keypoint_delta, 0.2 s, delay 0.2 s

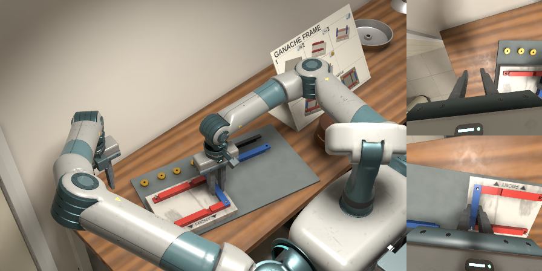R -4 1366 1124, 0 100 0, -89 0 -45, 19. L -334 1277 1063, 0 100 0, 81 0 59, 38. Base. Camera 1413, -2 71 70, 100 3 0

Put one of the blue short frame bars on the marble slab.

R500501500512499507489499495 L500500500 B500500500
